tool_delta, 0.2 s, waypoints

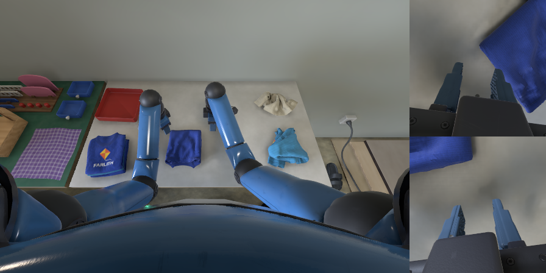R 40 708 440, 0 100 -3, 2 3 100, 41. L -197 707 421, 0 100 6, 65 4 -76, 42. Base. Camera 784, 0 88 47, 100 0 0

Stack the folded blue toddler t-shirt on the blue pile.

R516500502502500500500 L507502502497499515500 B500500500
